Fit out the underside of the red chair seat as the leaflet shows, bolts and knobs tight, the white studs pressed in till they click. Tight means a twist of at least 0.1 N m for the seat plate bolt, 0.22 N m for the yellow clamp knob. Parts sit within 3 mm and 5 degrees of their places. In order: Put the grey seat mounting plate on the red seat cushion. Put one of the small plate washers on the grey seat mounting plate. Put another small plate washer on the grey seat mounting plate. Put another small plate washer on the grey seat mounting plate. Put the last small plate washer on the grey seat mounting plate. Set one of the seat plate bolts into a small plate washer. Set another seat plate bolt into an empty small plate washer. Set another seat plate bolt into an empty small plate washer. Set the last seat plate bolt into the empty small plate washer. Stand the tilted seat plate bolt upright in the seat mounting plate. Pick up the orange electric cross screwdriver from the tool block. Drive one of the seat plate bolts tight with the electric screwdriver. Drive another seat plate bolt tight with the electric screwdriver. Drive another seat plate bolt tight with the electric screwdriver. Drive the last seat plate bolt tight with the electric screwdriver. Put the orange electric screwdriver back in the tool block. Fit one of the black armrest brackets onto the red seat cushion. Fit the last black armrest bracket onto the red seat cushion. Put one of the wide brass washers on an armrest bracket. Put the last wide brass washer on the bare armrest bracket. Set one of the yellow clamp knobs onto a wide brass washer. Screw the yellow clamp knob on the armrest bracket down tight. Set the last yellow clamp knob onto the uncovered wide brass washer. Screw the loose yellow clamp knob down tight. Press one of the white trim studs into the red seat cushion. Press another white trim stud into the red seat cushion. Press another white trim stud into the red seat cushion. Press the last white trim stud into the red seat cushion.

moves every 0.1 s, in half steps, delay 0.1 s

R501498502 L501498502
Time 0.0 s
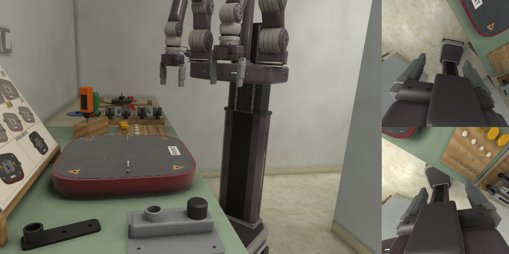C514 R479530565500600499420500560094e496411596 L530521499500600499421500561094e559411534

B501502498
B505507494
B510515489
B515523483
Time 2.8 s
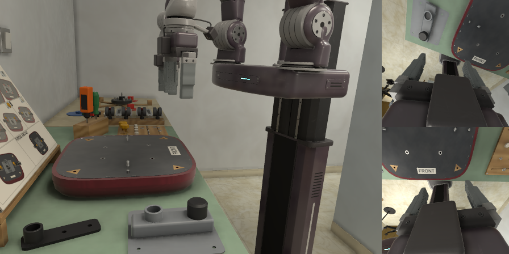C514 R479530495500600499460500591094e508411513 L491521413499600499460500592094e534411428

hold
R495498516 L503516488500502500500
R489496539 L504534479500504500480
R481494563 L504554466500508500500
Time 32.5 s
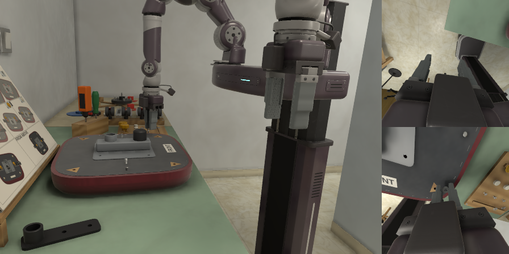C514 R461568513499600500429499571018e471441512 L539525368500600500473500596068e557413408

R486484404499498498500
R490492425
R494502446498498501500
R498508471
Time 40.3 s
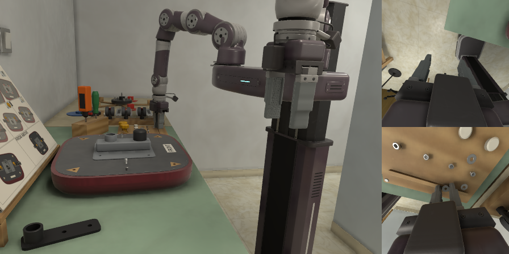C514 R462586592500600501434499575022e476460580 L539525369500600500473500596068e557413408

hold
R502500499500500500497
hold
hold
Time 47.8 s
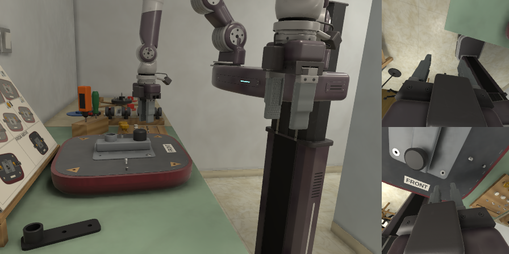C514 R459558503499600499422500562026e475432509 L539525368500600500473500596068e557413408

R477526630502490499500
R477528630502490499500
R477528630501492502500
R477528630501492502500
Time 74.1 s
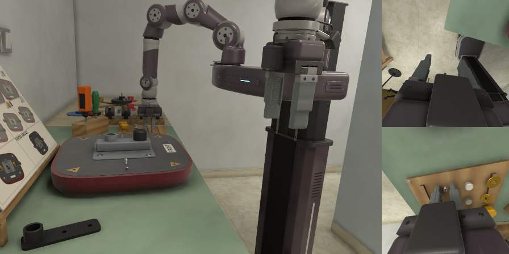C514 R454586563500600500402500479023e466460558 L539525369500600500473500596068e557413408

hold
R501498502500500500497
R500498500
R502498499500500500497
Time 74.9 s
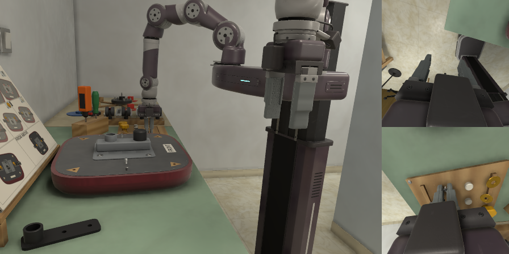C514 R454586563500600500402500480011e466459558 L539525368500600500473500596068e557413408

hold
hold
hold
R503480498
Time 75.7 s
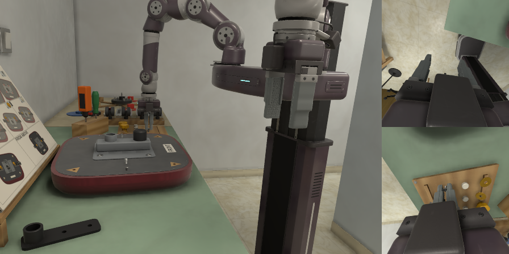C514 R455578555500600500402500479010e467451551 L539525369500600500473500596068e557413408

R509458394
R511462390500498500500
R511466387500496500500
R512472385e504472401 Le501500502
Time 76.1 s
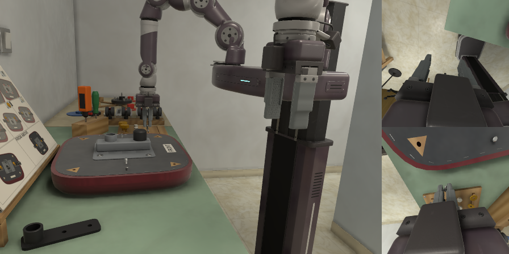C514 R456570535499600500403499478010e467444537 L539525368500600500473500596068e557413408

R512478385499496498500
R509482384
R506484387500496500500
R505484395
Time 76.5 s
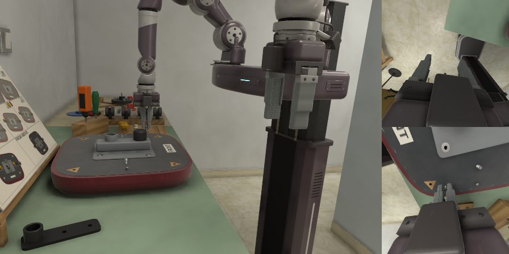C514 R458566507500600500403500475010e471439511 L539525368500600500473500596068e557413408

R506488409
R507498437498498501500
R505508464
R502512483
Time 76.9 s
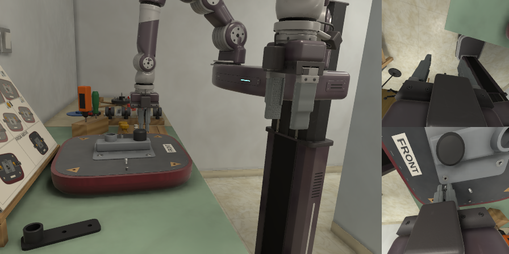C514 R459565492499600500404499473010e474439500 L539525368500600500473500596068e557413408

R502510496
R501506502
hold
hold
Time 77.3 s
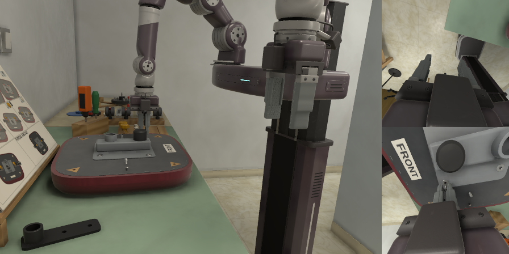C514 R459567492499600500404499473010e474441499 L539525368500600500473500596068e557413408

hold
R500508500
R500516500
R500516503
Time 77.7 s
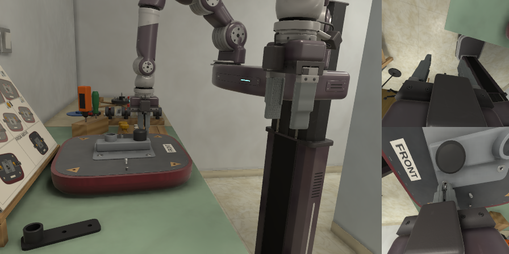C514 R459569491499600500404499473010e473443499 L539525368500600500473500596068e557413408

R501512504
R501506502
hold
hold
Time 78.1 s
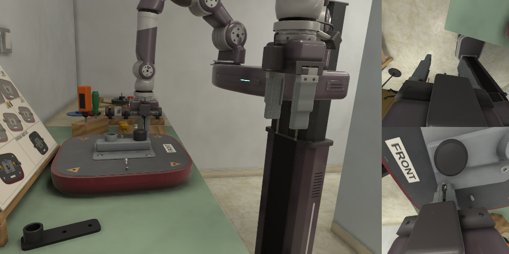C514 R459571491499600500404499473010e472444498 L539525368500600500473500596068e557413408

hold
hold
hold
R500500503
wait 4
R502502503
R502504503
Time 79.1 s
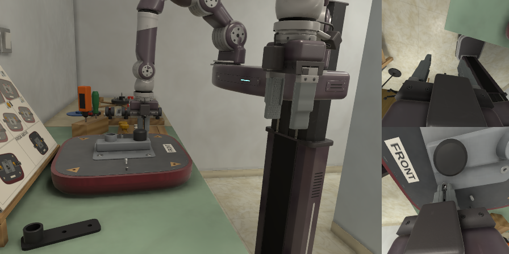C514 R459571492499600500404499473010e472444498 L539525368500600500473500596068e557413408

R502504503
R502504503
R501506502
R501508502
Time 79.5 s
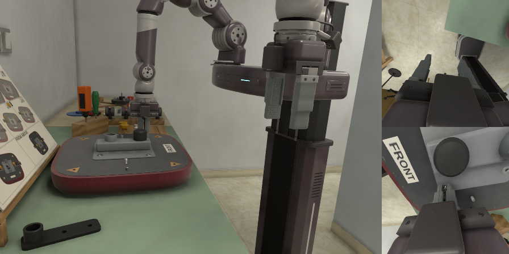C514 R459572492499600500404499473010e472446498 L539525368500600500473500596068e557413408

R501508502
R501498502
hold
R501498502
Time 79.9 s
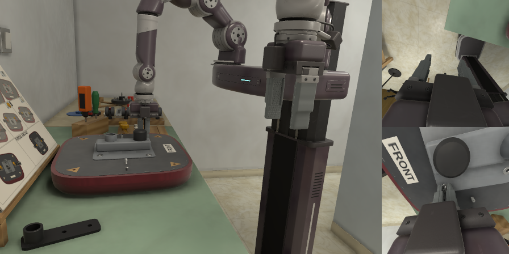C514 R459573492499600500404499473010e472446498 L539525368500600500473500596068e557413408

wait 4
R501500502
hold
R501500502
R501500502
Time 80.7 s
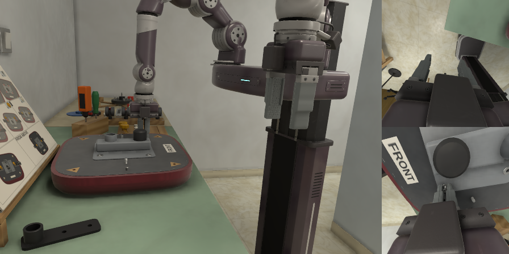C514 R459573492499600500404499473010e472446498 L539525368500600500473500596068e557413408

R501502502
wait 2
R501502502499500498510
hold
R502502503500500500500
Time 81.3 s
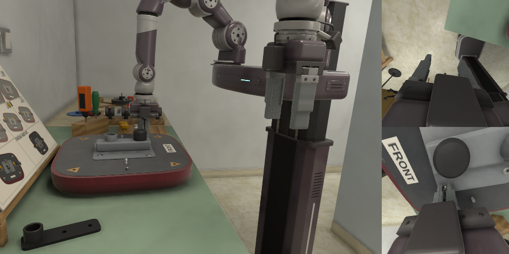C514 R459573492500600500404500473020e471447498 L539525368500600500473500596068e557413408

hold
R501494504
R499482516
R497476538
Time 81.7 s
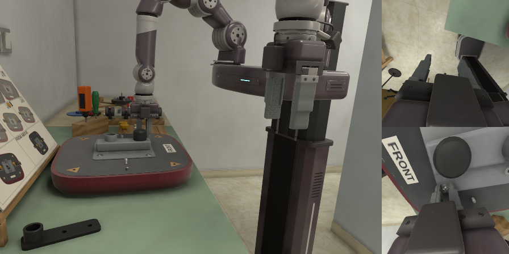C514 R459573492500600500404499473020e472445499 L539525368500600500473500596068e557413408

R494484571500502500500
R492496600
R490504617500502500500
R490508624499504498503e487508607 Le499500498
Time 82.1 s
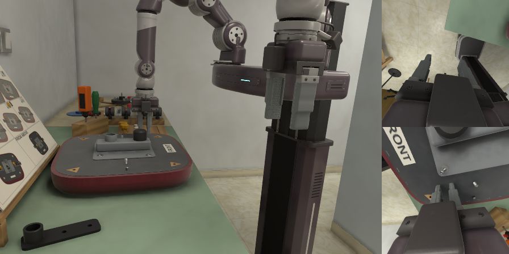C514 R458570506499600500403499474020e469443510 L539525368500600500473500596068e557413408

R487508627e492512610
R485508628500504500500e497512611
R485510628e505514608 Le499502498
R485510628500504500500e509518607
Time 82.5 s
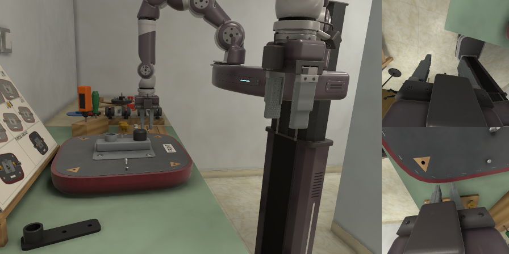C514 R456572533500600500403500476023e466445532 L539525368500600500473500596068e557413408

R485510628e516518602
R486512625501502502500
R488512615501502502500
R490510599
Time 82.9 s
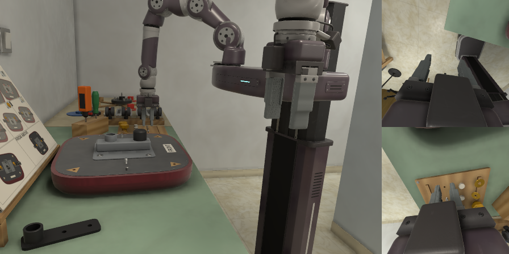C514 R453576563500600500402500479023e469450559 L539525369500600500473500596068e557413408

R494514568503502500500
R498516540
R501514517
R501510504
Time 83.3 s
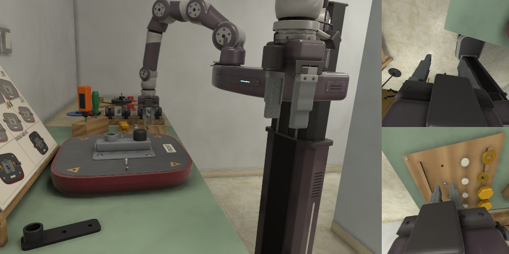C514 R452578575500600500402500480023e471454565 L539525369500600500473500596068e557413408

hold
hold
hold
hold
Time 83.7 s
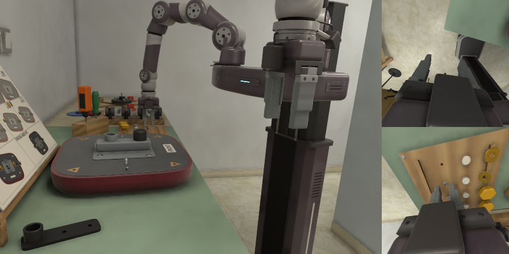C514 R452580576500600500402500480023e470455565 L539525369500600500473500596068e557413408

hold
R503498498
hold
hold
R502512499
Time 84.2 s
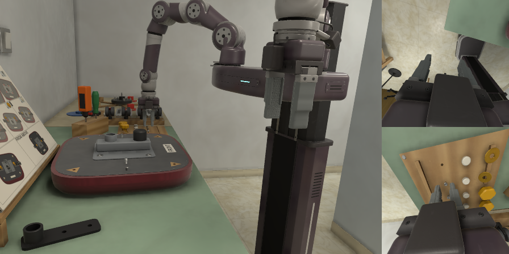C514 R452580575500600501402500480023e470455565 L539525369500600500473500596068e557413408

R502526499
R500530500
R500524500
R500512500
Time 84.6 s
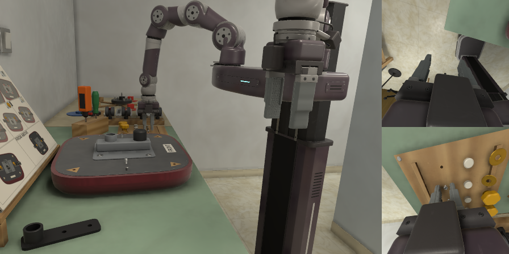C514 R452586575500600500402500480023e469460566 L539525369500600500473500596068e557413408

hold
R503498500
R503498500500500500497
hold
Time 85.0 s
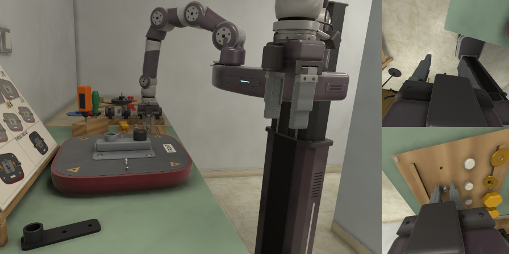C514 R452586575500600501402500480022e469461566 L539525368500600500473500596068e557413408

R502498499500500500497
hold
R500498500501500502497
hold
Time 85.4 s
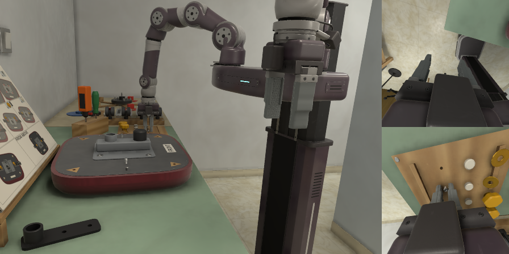C514 R452586575500600501402500480014e469461566 L539525369500600500473500596068e557413408

R503498500500500500497
hold
R503498500500500500497
hold
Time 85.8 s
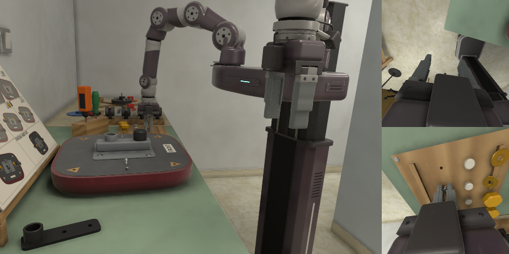C514 R452586575500600501402500480010e469461565 L539525369500600500473500596068e557413408

hold
hold
R502476499
R503454490
R509448453
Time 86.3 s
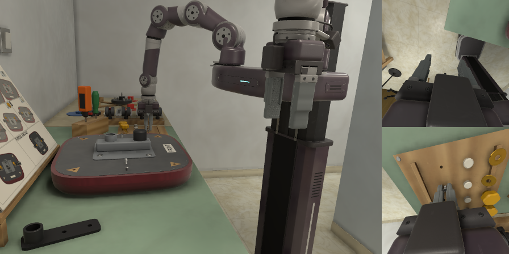C514 R452583575500600501402500480010e469459565 L539525369500600500473500596068e557413408

R515454415500498500500
R518458390
R520462376
R522464372499498498500
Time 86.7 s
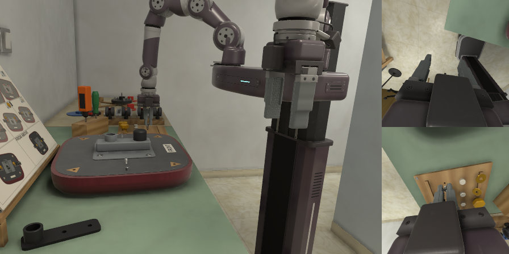C514 R454573553499600501402500479010e469446548 L539525368500600500473500596068e557413408

R523464373
R523464373497498500500
R524466375498498501500
R524466375500498500500
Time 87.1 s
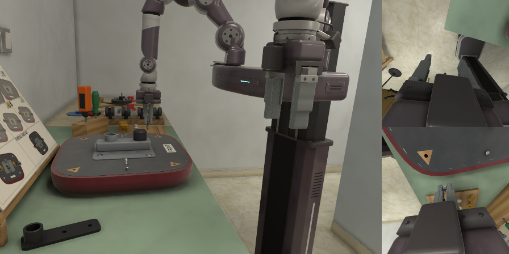C514 R458565525499600501403499477010e472438526 L539525368500600500473500596068e557413408

R523464373499498498500
R523464370497496500500
R523464370
R520464373
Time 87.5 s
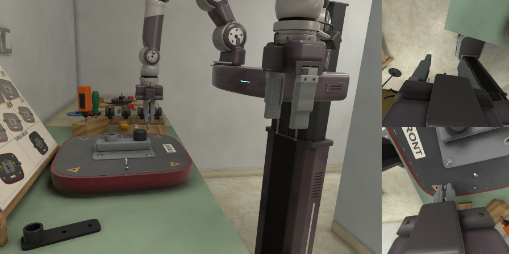C514 R463557498499600501403499475010e481432505 L539525368500600500473500596068e557413408

R519468374499498498500
R520482373
R520504373497498500500
R518536392
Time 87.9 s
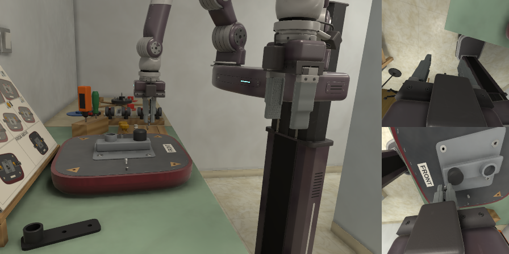C514 R466553474499600501403500474010e488430493 L539525368500600500473500596068e557413408

R513560419497498500500
R509560450
R505544474
R503528490
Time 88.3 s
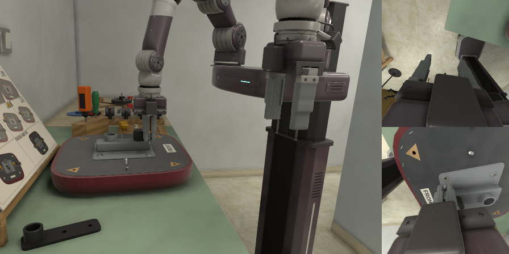C514 R469564458500600501404500473010e489441480 L539525368500600500473500596068e557413408

R502516499
hold
hold
hold
hold
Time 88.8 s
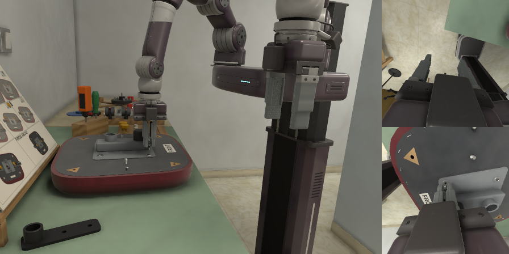C514 R469567457500600500404500473010e488445479 L539525368500600500473500596068e557413408

R501500504
hold
R501500504
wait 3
R500506503
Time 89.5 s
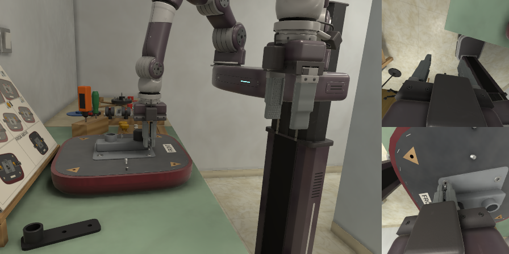C514 R469568458499600500404500473010e488445479 L539525368500600500473500596068e557413408

R500512503
R500514503
R500510503
hold
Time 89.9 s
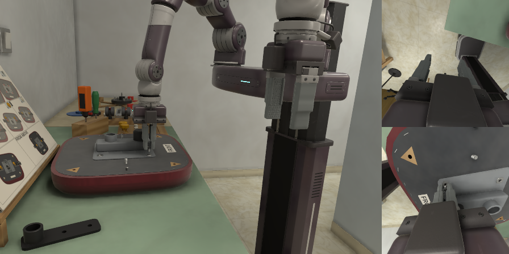C514 R469570458500600500404500473010e487447478 L539525368500600500473500596068e557413408

R501500502
hold
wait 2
R501502502
R501504502
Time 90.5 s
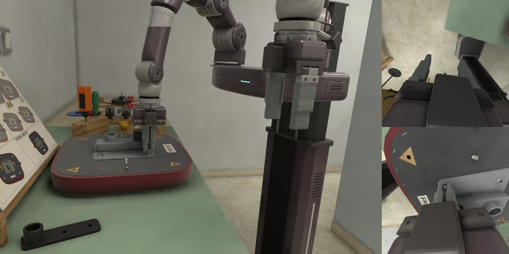C514 R469571458499600500404500473010e487448478 L539525368500600500473500596068e557413408

R501504502
R500504503
R501506504
R502506503
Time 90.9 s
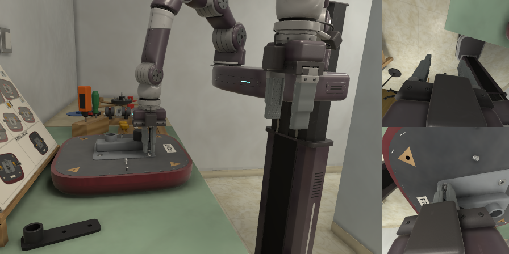C514 R469573458500600500404500473010e487450478 L539525368500600500473500596068e557413408

R501506502
R501506502
R500504503
R501498502
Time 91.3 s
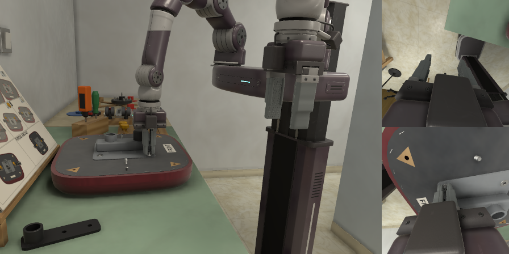C514 R469573458499600500404499473010e486450477 L539525368500600500473500596068e557413408

hold
hold
hold
hold
hold
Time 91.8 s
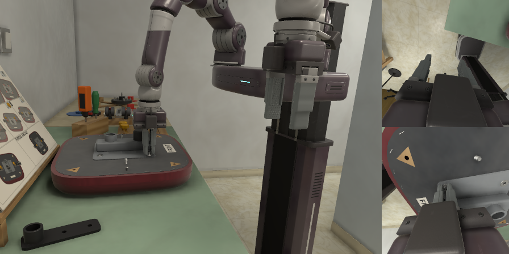C514 R469573458499600500404500473010e487450477 L539525368500600500473500596068e557413408

R500498503499500498510
hold
hold
hold
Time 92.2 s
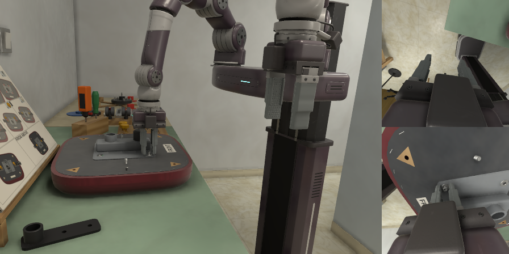C514 R469573458500600500404500473020e486450478 L539525368500600500473500596068e557413408

R501488502
R501468504
R500442513
R496414528
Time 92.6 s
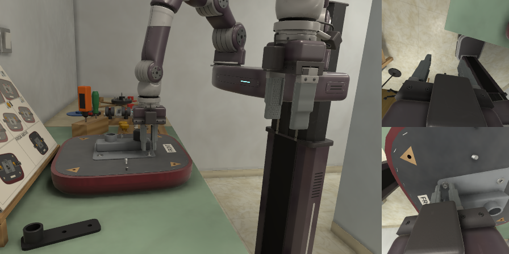C514 R469569458500600500404500473020e487448478 L539525368500600500473500596068e557413408

R492414555
R487438588500502500500
R484472616
R481502629502502499500
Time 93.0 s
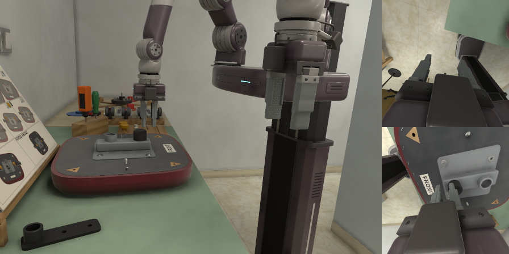C514 R466554475500600499404499474020e487431493 L540525368500600500473500596068e557413408

R481518632503502500503
R482524630503502500500
R482526633
R483528635500502500500
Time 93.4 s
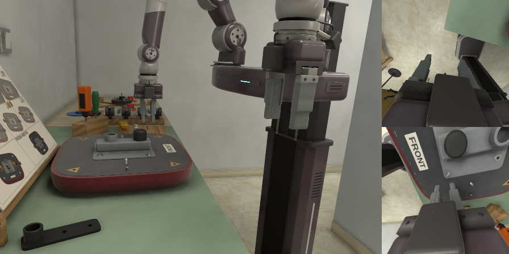C514 R462558500500600499403500475023e481432505 L539525368500600500473500596068e557413408

R482526630501504502500
R482526633
R482528633
R481526632500502500500
